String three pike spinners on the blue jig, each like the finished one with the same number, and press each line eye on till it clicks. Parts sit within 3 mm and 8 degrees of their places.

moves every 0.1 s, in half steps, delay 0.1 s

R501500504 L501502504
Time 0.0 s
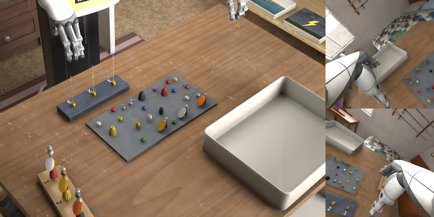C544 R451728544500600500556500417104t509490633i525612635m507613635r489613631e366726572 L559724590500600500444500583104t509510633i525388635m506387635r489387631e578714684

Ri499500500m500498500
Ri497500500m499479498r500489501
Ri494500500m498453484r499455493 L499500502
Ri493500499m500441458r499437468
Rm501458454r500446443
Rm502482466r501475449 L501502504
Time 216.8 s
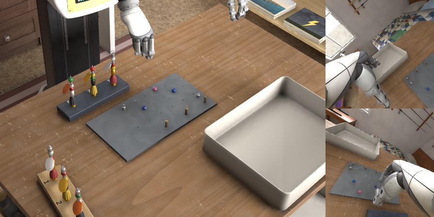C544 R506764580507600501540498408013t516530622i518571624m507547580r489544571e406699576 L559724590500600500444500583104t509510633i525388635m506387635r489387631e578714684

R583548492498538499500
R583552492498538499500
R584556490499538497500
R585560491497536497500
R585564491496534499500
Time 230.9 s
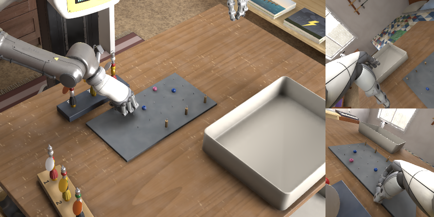C544 R488801557512598517588498453002t517537622i519563624m507547580r489544571e376733567 L559724590500600500444500583104t509510633i525388635m506387635r489387631e578715684

Rt500501500i500498499
Rt500502499i500497498m500500498r500500498
Rt500503499i501496498m500500497r500500497
R499498502m500500496r500500497
R499490502m500500497r500500497
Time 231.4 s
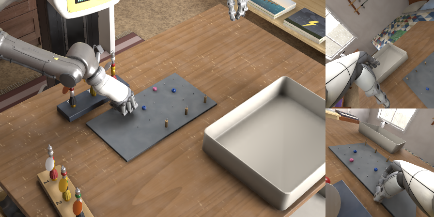C544 R488801557512598517588498453001t518538622i519562623m507547578r489544569e376733567 L559724590500600500444500583104t509510633i525388635m506387635r489387631e578715684

R499472502
R499450504500502500500t500504499i500497499m500500498r500501498e498470506
R492430504500508500500
R482414502500512500500
R466408501500516500500
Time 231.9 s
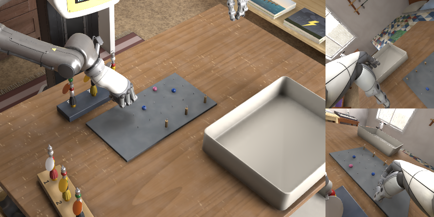C544 R487791557513598517587497450000t518538622i519562624m507547574r489545566e374727569 L559724590500600500444500583104t509510633i525388635m506387635r489387631e578714684

R451408500500520500500
R436420502499522502500
R425432502499522502500
R415444501500520500500e431472546
R407460500500520500500
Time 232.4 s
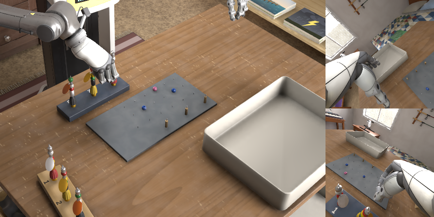C544 R473768557516598514576497435000t518538622i519562624m507547574r489545566e359717578 L559724590500600500444500583104t509510633i525388635m506387635r489387631e578714684

R407478500501516503500
R415494501501512503500
R437508500502508501500
R464520500
R485520501
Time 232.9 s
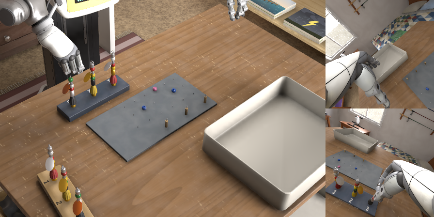C544 R451763556518598512567497425000t518538622i519562624m507547574r489545566e341716591 L559724590500600500444500583104t509510633i525388635m506387635r489387631e578714684

R495512502
hold
hold
R501502503
R501502503
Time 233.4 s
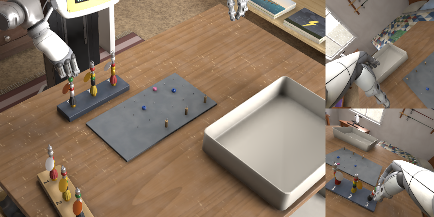C544 R449765556517598512567498425000t518538622i519562624m507547574r489545566e339716592 L559724590500600500444500583104t509510633i525388635m506387635r489387631e578714684

hold
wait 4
R501502503
R501504503
R501508503
R501508504
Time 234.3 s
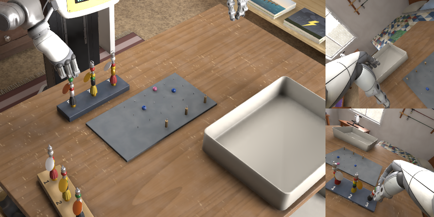C544 R449766556517598512567498425000t518538622i519562624m507547574r489545566e339716592 L559724590500600500444500583104t509510633i525388635m506387635r489387631e578714684

R501508504
R501508503
R501508503
R499508502
hold
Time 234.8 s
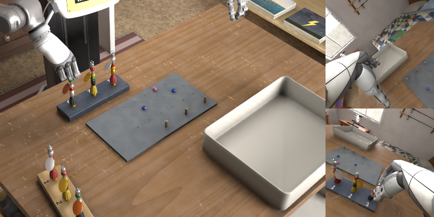C544 R449768556517598513567498425000t518538622i519562624m507547574r489545566e339717592 L559724590500600500444500583104t509510633i525388635m506387635r489387631e578714684

R499502504
hold
hold
Rt500502500i501497499
Rt500501500i500499500
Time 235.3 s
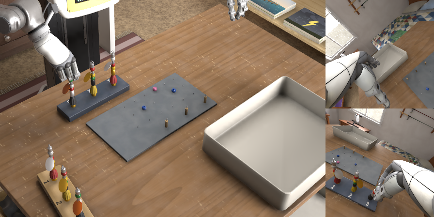C544 R449769556517598512567498425000t518538622i519563624m507547574r489545566e339717592 L559724590500600500444500583104t509510633i525388635m506387635r489387631e578714684

Rt500499500i500501500
hold
Rt500499500
Rt500498500i500501500
Rt499497500i499503500
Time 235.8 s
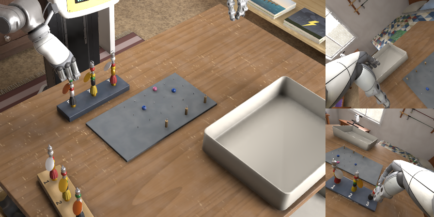C544 R449769556517598513567498425003t517537622i519565624m507547574r489545566e339717592 L559724590500600500444500583104t509510633i525388635m506387635r489387631e578714684

Rt499493500i499508499m500500502r500500502
Rr500499504
Rm500499504r500499504
Ri500501500m500500504r500499503
Rt500499500r500500502
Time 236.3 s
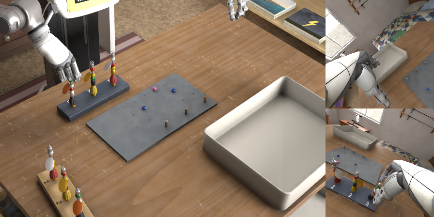C544 R449769556517598513567498425013t516531622i518572623m507546577r489544569e339717592 L559724590500600500444500583104t509510633i525388635m506387635r489387631e578714684

Rm500501502
R501494503
R501486503497500501500
R501478503494500506500
R501474503490500511500
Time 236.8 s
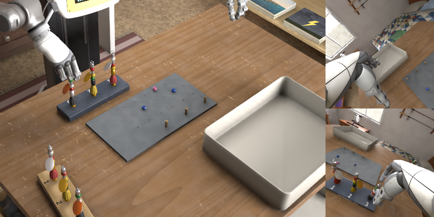C544 R449767556516598511566498425014t516530622i518572624m507547580r489544571e339717592 L559724590500600500444500583104t509510633i525388635m506387635r489387631e578714684

R502478501487500513500
R500484500487500513500
R499492502492500510500
hold
hold
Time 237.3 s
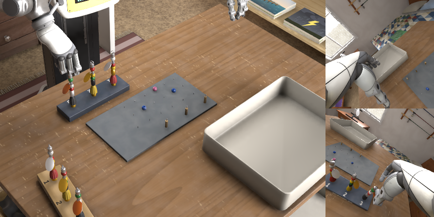C544 R448762555507600503567497426014t516530622i518572624m507547580r489544571e342714590 L559724590500600500444500583104t509510633i525388635m506387635r489387631e578714684

hold
Rt500504500i500497500
Rt501505500i500495500
Rt501505500
Rt501505500i501495500
Rt501505500i501495500
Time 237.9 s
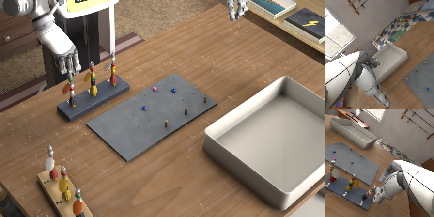C544 R448762555507600503567498426006t517535622i518567624m507547580r489544571e342714590 L559724590500600500444500583104t509510633i525388635m506387635r489387631e578714684

Rt501505500i501495500
Rt501505500i500495500
Rt501505500i500495500
Rt501505500i500495500
Rt501505500i501495500
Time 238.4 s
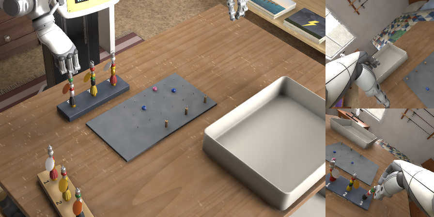C544 R448762555507600503567498426000t518542622i519560624m507547580r489544571e342714590 L559724590500600500444500583104t509510633i525388635m506387635r489387631e578714684

R499502502t500502499i500498499
R497506501t501509496i502491495m500500498r500500499
R497510501t501511495i502489494m500500496r500500497
R499512502t501504499i501496499
R499512502t500502500m500500497r500500497
